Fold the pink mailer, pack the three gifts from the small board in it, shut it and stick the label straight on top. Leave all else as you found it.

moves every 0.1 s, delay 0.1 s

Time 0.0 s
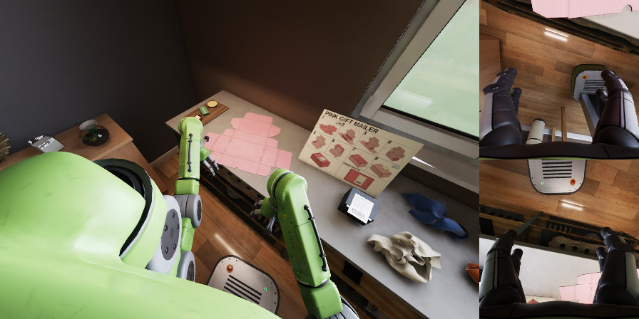C553 R527652294500600500410500544126t518426647i518574647m482574647r482426647e546617225 L451665365500600500590500456126t518574647i518426647m482426647r482574647e457618289 E526552

R500500499 L500499499
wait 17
R501499502500499500500 L503499499500502500500t500499500i500501500m500501500r500499500
R501501521501494499500t500506500i500494500m500494500r500506500 L513499498500513500500t500494500i500506500m500506500r500494500
R502503542501489499500t500512500i500489500m500489500r500511500 L524500498500525500500t500488500i500512500m500512500r500488500
R503504550501487498500t500511500i500489500m500489500r500511500 L530500499500531500500t500489500i500512500m500512500r500489500
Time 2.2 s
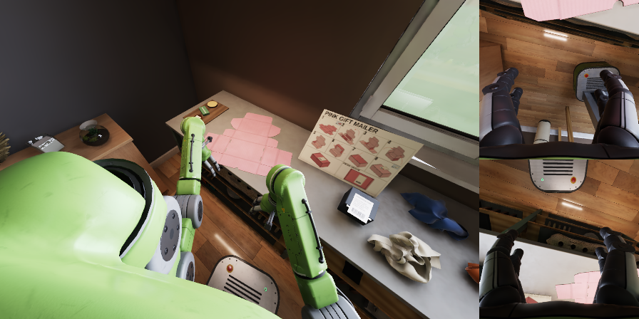C553 R527653304501600500407501536119t518432647i518568647m482568647r482432647e544617234 L457665365500600500580500440119t518568647i518432647m482432647r482568647e458618290 E526552

R504503548501487498500t500509499i500490499m500490499r500511499e493494540 L531500500500533500500t500491500i500511500m500511500r500489500
R505503542501486498500t500506500i500489500m500489500r500511500e495491533 L531500499500532500500t500494500i500511500m500511500r500489500
R506503537502486499500t500505500i500489500m500489500r500511500e496495530 L530499497500531499500t500495500i500511500m500511500r500489500e505501501
R505503533503486499500t500506500i500488500m500488500r500512500 L530498496500532499500t500495500i500509500m500509500r500491500
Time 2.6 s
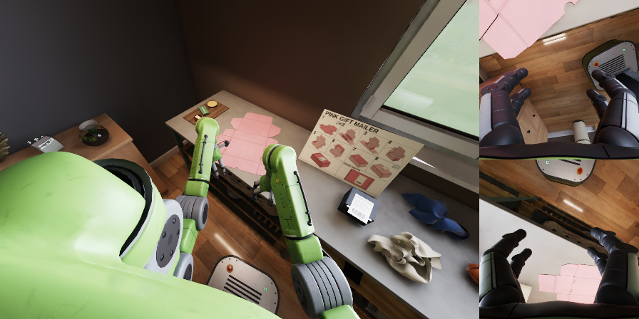C553 R529655322504600500401504516096t518442647i518554647m482554647r482446647e541613249 L470665364500600500542500409095t518557647i518447647m482447647r482554647e462619289 E526552

R506503529503486498500t500507500i500489498m500489498r500511498 L530499497500532500500t500493500i500504500m500504500r500496500
R506503525502486498500t500508500i500489494m500489494r500511494 L531499499500531500500t500492500i500503500m500503500r500497500
R506504521502487498500t500508500i500488488m500488488r500512487 L531500499500531499500t500496501i500511500m500511500r500489500
R505504517502487498500t500508498i500488486m500488486r500512486 L531500499500532499500t500502500i500501500m500501500r500499500
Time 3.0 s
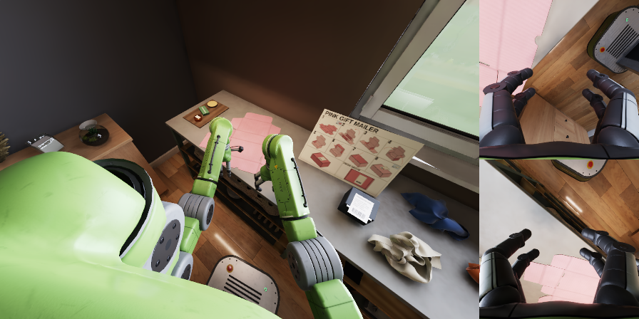C553 R531656334506600503400506496071t518452647i518539641m482539641r482462641e540612258 L483665364500600500495500400080t518549647i518453647m482453647r482547647e466620290 E526552

R504504512502486498500t500509494i500496493m500496493r500504493 L530500498500532500500t500499500
R503504507501486498500t500509491i500497495m500497495r500503496 L530499497500531500500t500498499
R502504503501486498500t500510488r500501498 L530499497500531499500
R502504499501485499500t500510493i500496498m500496498r500504498 L530499498500532499500
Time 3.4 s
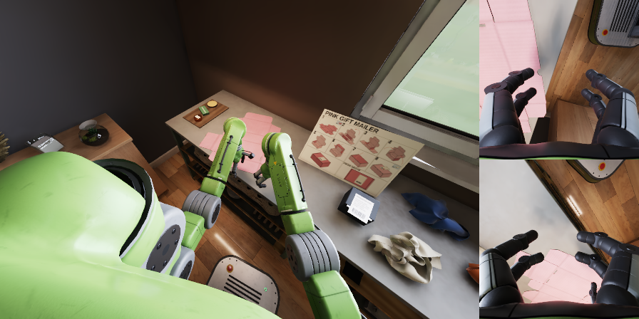C553 R532658338508600505403509478054t518462640i518532632m482532632r482468632e540612260 L494666363500600500455500411080t518549647i518453647m482453647r482548647e469621292 E526552

R504505494501485498500t500510500i500488495m500488495r500512495 L531499498500532500500
R508504490502485498500t500497501i500500499m500500499r500500499 L531499498500531500500
R510504486501484498500t500499495r500497500 L530499498500531499500
R513504482501484498500t500498494i500506502m500506502r500494502 L530499498500532499500
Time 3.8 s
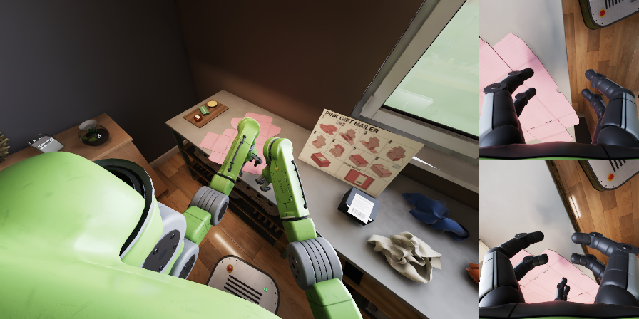C553 R535660336509599508411512456042t518469636i518527629m482527629r482474629e541614257 L508666363500600500419499442080t518548647i518452647m482452647r482548647e475621295 E526552

R515505478501485498500 L530500498500532500500
R517505473500485497500 L530500498500531500500
R518505469500485497500 L530499498501531499500
R519505465500485498500 L530499498501532499500
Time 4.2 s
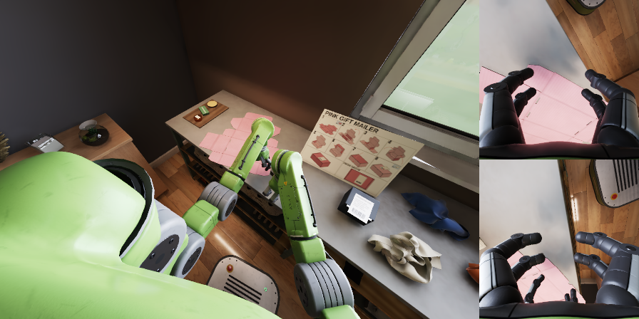C553 R542663324511599512426516435046t518469630i518531631m482531631r482469631e544618241 L522666362500600500400499492080t518548647i518452647m482452647r482548647e482620299 E526552

R520505461500484498500 L530499498500532499500
R521505457500484497500 L530499498500532499500
R519505456500486497500 L528499498500530500500
R512503471500492498500 L517499499501518500500
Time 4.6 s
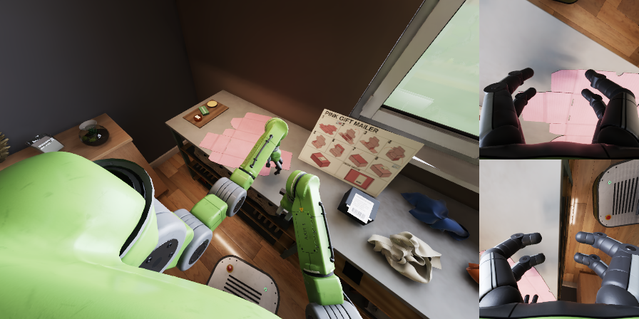C553 R550664309510598516442519421046t518469630i518531631m482531631r482469631e546620227 L534666362500600499406500534080t518548647i518452647m482452647r482548647e488619302 E526552

L506499499501506499500
R499501499499500500500e500504503 Le502512503
hold
hold
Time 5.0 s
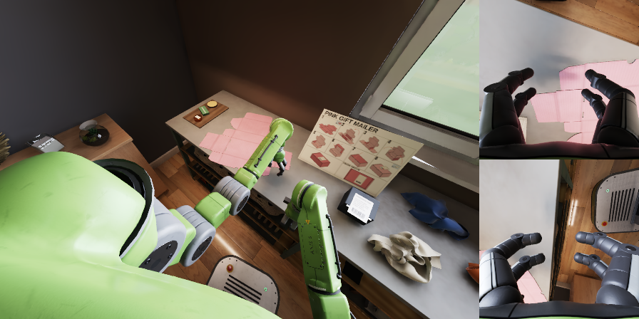C553 R552665305510598516446519418046t518469630i518531631m482531631r482469631e547621219 L537666362500600500410500544080t518548647i518452647m482452647r482548647e491620303 E526552

L499499499
B504505501
B512513504
B520523506
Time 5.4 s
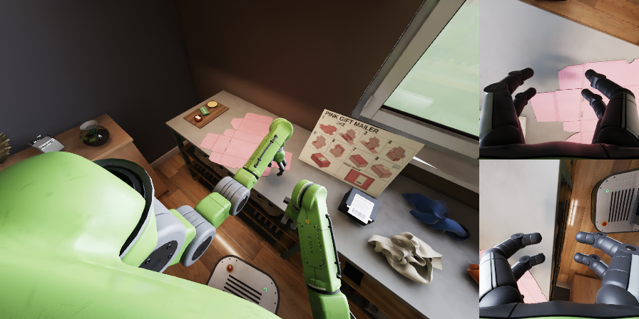C553 R551665305510598516445519418046t518469630i518531631m482531631r482469631e546621220 L536665363500600500410500543080t518548647i518452647m482452647r482548647e490620303 E526552

B527531509
Le502504502 B533538511
B538544512
B541547513
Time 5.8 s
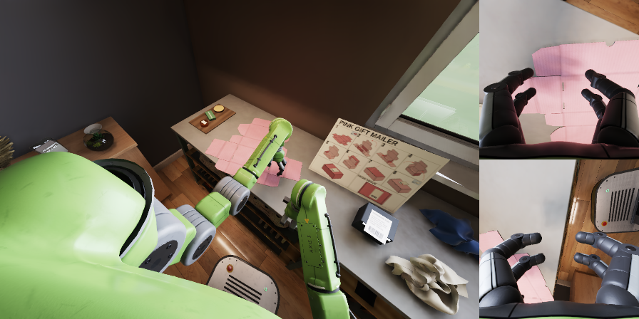C553 R551665305510598516446519418046t518469630i518531631m482531631r482469631e548621217 L536666363500600500410500543080t518548647i518452647m482452647r482548647e492620300 E526552

B542548513
B541547513
B539546512
B535541512
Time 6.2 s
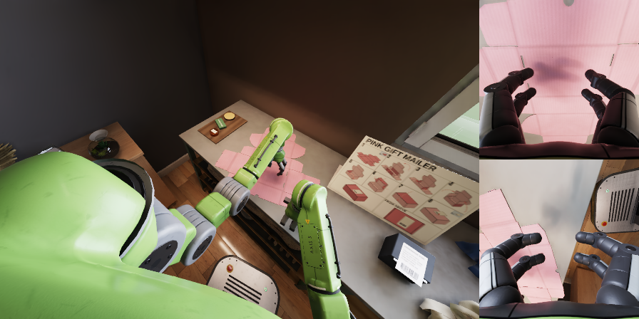C553 R552665304510598516445519418046t518469630i518531631m482531631r482469631e547621219 L537666362500600500410500543080t518548647i518452647m482452647r482548647e490620302 E526552

B530535510
Le502503503 B523527508
B516518505
B508509502
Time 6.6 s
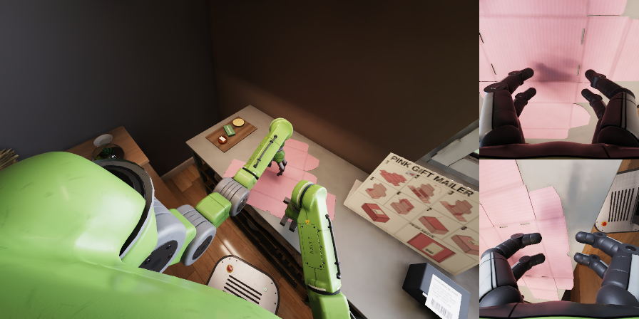C553 R552665303511598515446519418046t518469630i518531631m482531631r482469631e548621217 L537666361500600499410500543080t518548647i518452647m482452647r482548647e492621301 E526552

Re500499503 Le501503503
hold
hold
hold
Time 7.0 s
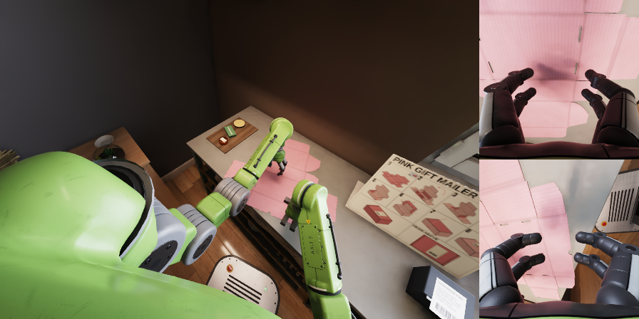C553 R551664305510598516445519418046t518469630i518531631m482531631r482469631e547620220 L536665363500600500410500543080t518548647i518452647m482452647r482548647e490621304 E526552

hold
E496501
E476508
E447517
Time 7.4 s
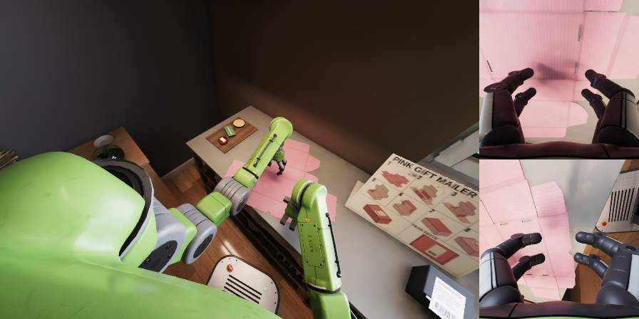C553 R550664306510598516448519417046t518469630i518531631m482531631r482469631e547620220 L533665363500600500409500541080t518548647i518452647m482452647r482548647e489621302 E524553

E420525
E410528
E423524
hold
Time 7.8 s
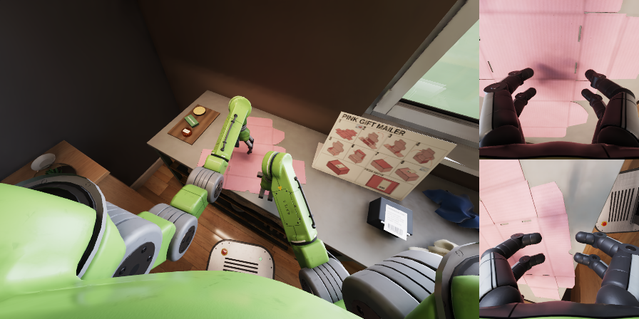C559 R524662320505598518475519405046t518469630i518531631m482531631r482469631e547618237 L491663369500600500401500512080t518548647i518452647m482452647r482548647e467619298 E507558

hold
hold
hold
hold
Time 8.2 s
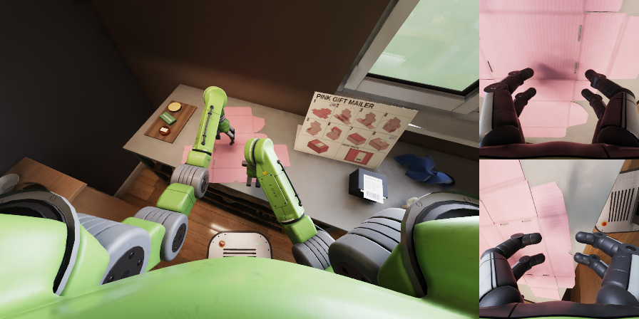C561 R514662322502598519486519403046t518469630i518531631m482531631r482469631e546617244 L475662368500600500400500500080t518548647i518452647m482452647r482548647e459618295 E500560

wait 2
R497508500 L495512500
R495517501 L491524501
R494521502 L489529502500499500500
R494523502500499500500 L489529502
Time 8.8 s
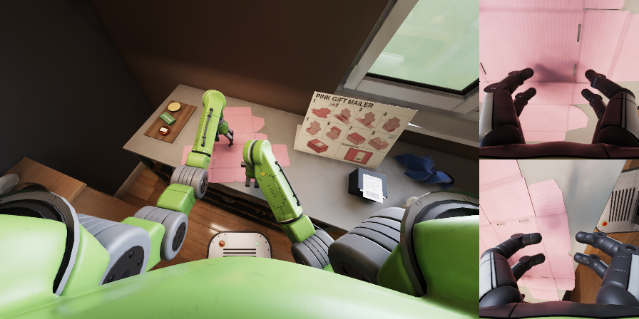C561 R512665323502598519486519403046t518469630i518531631m482531631r482469631e546619244 L473668369500600500400500500080t518548647i518452647m482452647r482548647e458620295 E500560

R491530502 L491528501
R490535502501499500500 L494525500
R494524501 L497520499
L499515499
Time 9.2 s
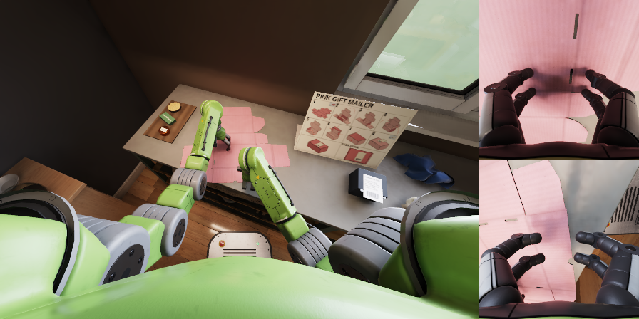C561 R509680324503598518487519403046t518469630i518531631m482531631r482469631e545624246 L469681369500600499400500499080t518548647i518452647m482452647r482548647e457624294 E500560

R500500499 L500512497
L499514497r500499500
hold
hold
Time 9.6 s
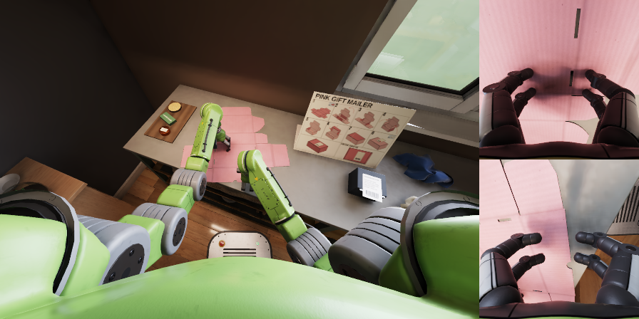C561 R508681325503598519488519403046t518469630i518531631m482531631r482469631e545625247 L469682372501600501400501500080t518548647i518452646m482452646r482549646e456624296 E500560

Lr500499501
hold
hold
R499500502
hold
Lr500498502
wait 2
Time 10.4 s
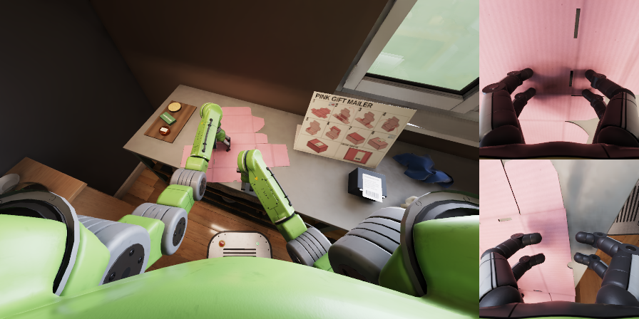C561 R508680326502598519488519403046t518469630i518531631m482531631r482469631e545625247 L469682371501600501400501500080t518548646i518452646m482452646r482549646e456624295 E500560

R499507502 L500515498i500501502
R499514503499501500500 L500517498498499500500r500498502
R500514504499505498500 L500518498
R501509506500508497500 L499519497
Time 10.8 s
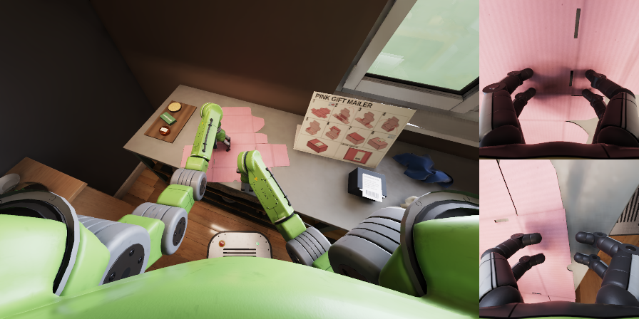C561 R508684326503598519486519403046t518469630i518531631m482531631r482469631e544626249 L469682372500600501400500499080t518548646i518452646m482452647r482549646e456624296 E500560

R501505507500507498500 L499521497
R501502508500505500500 L499522497r500497502
R500502508500504501500
R500501507500503502500 Li500500502
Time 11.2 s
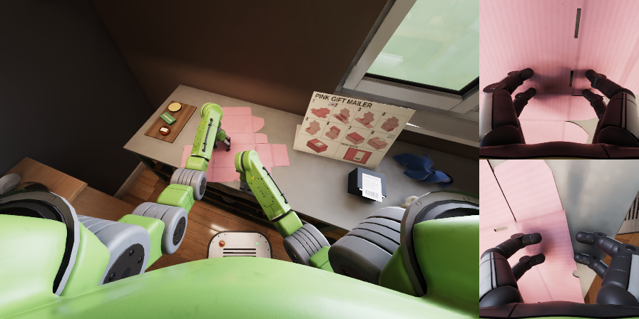C561 R509685328507598519477520405046t518469630i518531631m482532630r482469631e543627251 L469682372500600502400500499080t518548646i518452646m482452647r482549646e456624297 E500560

R500501507500501505500
R499500506501499508500m500497500 Lr500496502
R499500505501497510500m500495500
R499500505501496510500m500494499
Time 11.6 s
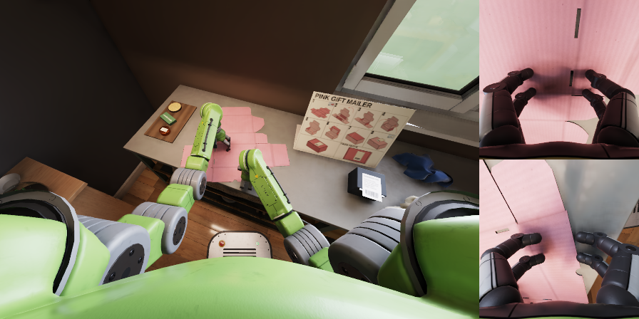C561 R509685329498598519475518405046t518469630i518531631m482535631r482469631e544627249 L469682372500600501400500499080t518548646i518452646m482452647r482549646e456624297 E500560

R498500505501493506500
R496500506501488503500m500493498
R495500506501485501500m500493498
R495500506501485501500m500493498
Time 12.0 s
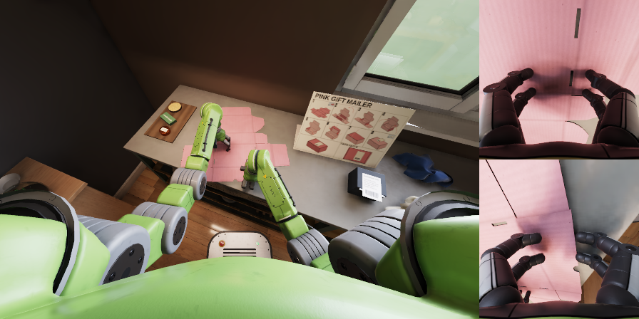C561 R508685330487597519488518402046t518469630i518531631m482533632r482469631e545628248 L469682372500600501400500499080t518548646i518452646m482452647r482549646e456624297 E500560

R495501505501485499500m500493498 Lr500495502
R495501503501484498500
R495501502501484497500
R495501502501485496500i500497500
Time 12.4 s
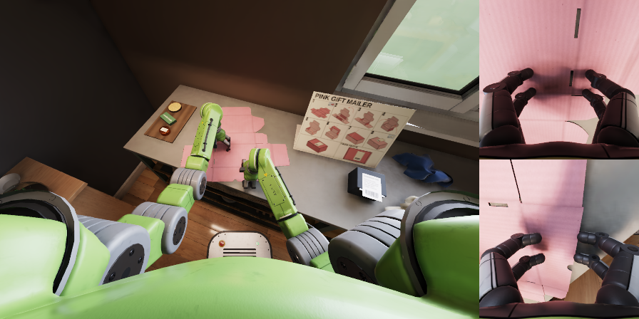C561 R506684330485597518511520402049t518469630i518533631m482528630r482469631e545627249 L469682372500600501400500499080t518548646i518452646m482452647r482549646e456624297 E500560

R495501503501488492500m500502501 Li500499502
R496501503502493487500i500495499m500504501
R497501503502495485500i500494499
R497500503502496484500i500493498 Lr500495502
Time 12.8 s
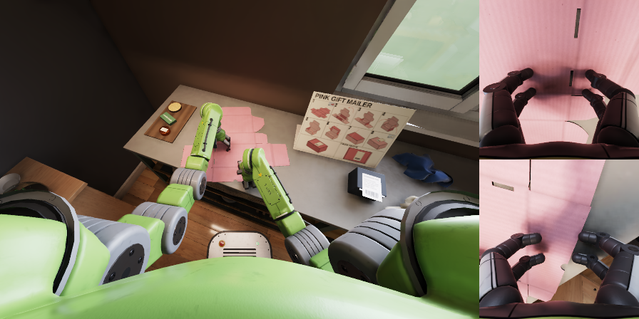C561 R505685329493598518526519405050t518469630i518535632m482528630r482469631e544626250 L469682372500600501400500499080t518548646i518452646m482452647r482549646e456624297 E500560

R497500504502497484500i500493498 Lr500495502
R498500504502497484500i500493498m500501500 Li500500502
R498499504502498484500i500492498e488492510 Le500506497
R498499505502500486500i500492497
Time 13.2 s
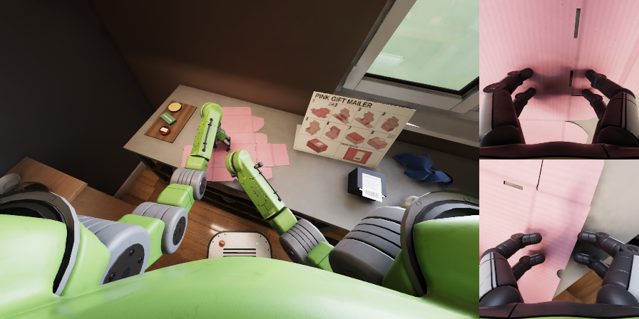C561 R505684329515596522535515407049t518469630i518533631m482530630r482469631e540625254 L469682372500600501400500499080t518548646i518452646m482452647r482548646e456624297 E500560

R500500505502505491500
R502501506502510495500i500491496
R503501507502513497500i500490496r500498502 Lr500495502
R503501507502515498500
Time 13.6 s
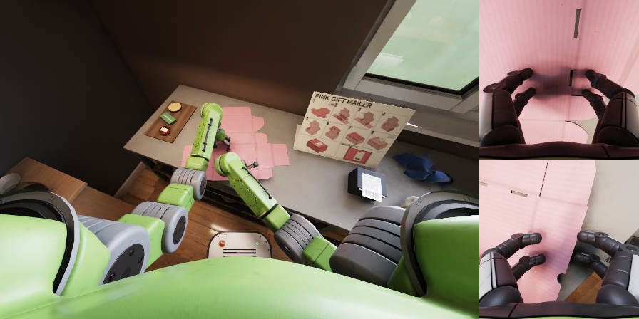C561 R506684330530592523527515405048t518469630i518533632m482531630r482470629e536623258 L469682372500600502400500499080t518548646i518452646m482452647r482548646e456624297 E500560

R504500507502516499500i500491496r500498502 Lm500501500
R504500506502516501500
R504500506502517501500i500492496
R504500506502517502500r500501500
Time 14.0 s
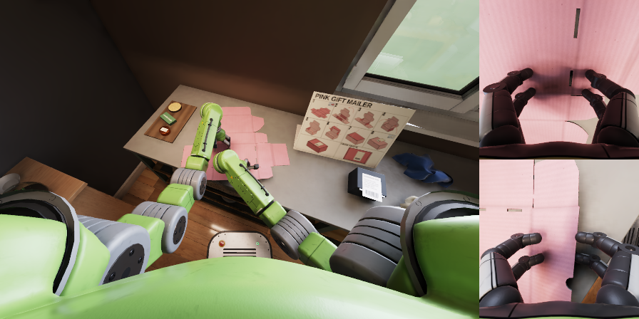C561 R508684330535592519504519402045t518469630i518530630m482531630r482468631e534623260 L469682372500600501400500498081t518548646i518452646m482452647r482548646e456624297 E500560

R504500504502515504500i500494497
R504501502502514507500r500501499
R504502501503514509500i500496498 Li500501502r500495502
R504501501503513509500i500498499
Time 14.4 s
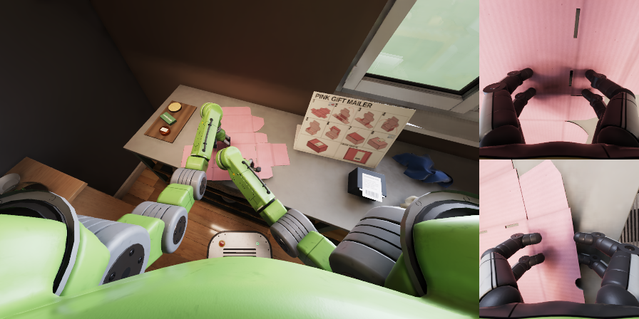C561 R509684330531594515480522404042t518469630i518527628m482532631r482469631e536625259 L469682372500600501400500498081t518548646i518451646m482452647r482548646e456624297 E500560

R504501502502512511500i500500501
R503501503503511514500i500504502
R503501504503511515500i500505503m500497499 Lm500501499
R503501505503509514500m500495499
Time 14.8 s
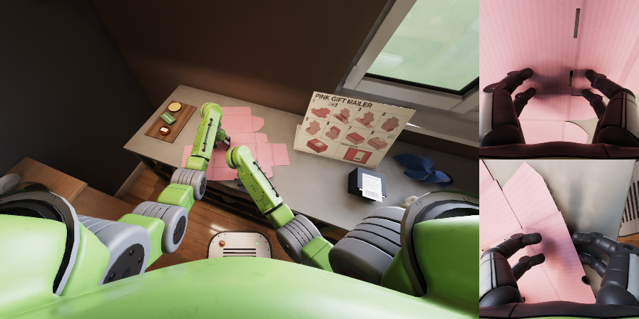C561 R510684330516597516460521411043t518469630i518527629m482534632r482469630e541628255 L469682372500600501400500498081t518548646i518451646m482452647r482548646e456624297 E500560

R500500506502499509500i500503501
R497499508500488503500m500494498 Lm500499501
R495498509500483499500m500493498 Lm500499501
R495498509500484499500
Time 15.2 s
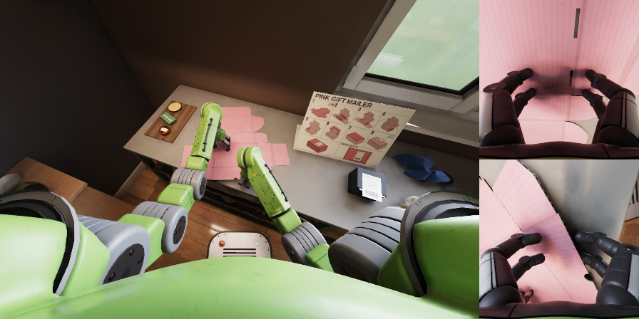C561 R510684331506598518460519410046t518469630i518531631m482534632r482469630e542629253 L469682372500600501400500498081t518548646i518451646m482453646r482548646e456624297 E500560

R496499507500490500500m500492497 Li500502502
hold
hold
R500500504499500500500m500493497
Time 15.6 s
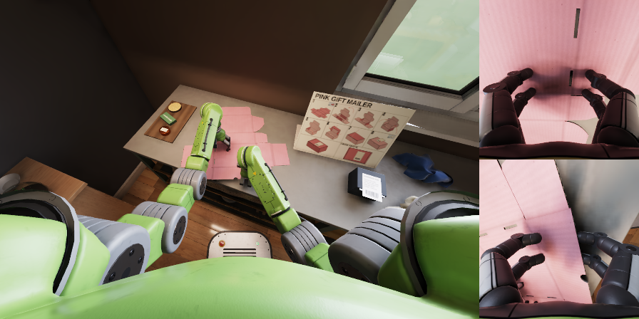C561 R509683332504598520475520405046t518469630i518531631m482532631r482469630e542628253 L469682372500600501400500498081t518548647i518452646m482452647r482548646e456624297 E500560

hold
Rm500493497
R499500504
R499500504500499500500
R497499506500493500500
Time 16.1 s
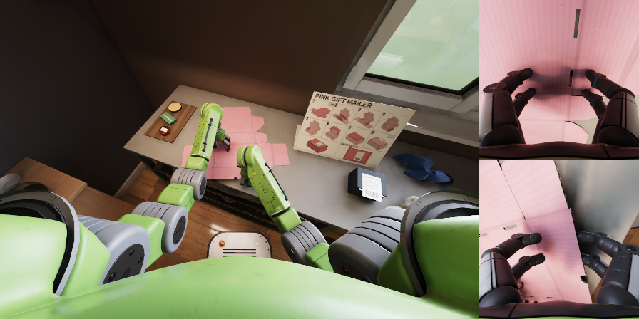C561 R509683332504598520475520405047t518469630i518531631m482531630r482469630e542628253 L469682372500600501400500498081t518548647i518451646m482452647r482548646e456624297 E500560

R496498509500486499500m500494498
R495498510500483499500
R495497510500484499500
R496491512501490499500 Li500503502
